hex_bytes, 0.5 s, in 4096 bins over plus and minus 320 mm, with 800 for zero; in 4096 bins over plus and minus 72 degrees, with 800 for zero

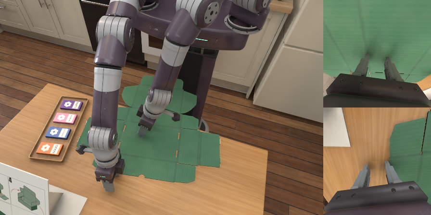R -154 724 269, -2 99 -16, 15 17 98, 44. L -59 723 483, -27 96 9, -32 0 -95, 44. Base. Camera 741, 1 78 63, 100 -1 0

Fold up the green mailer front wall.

8088427DB80080080087E800802801800800800872800800800
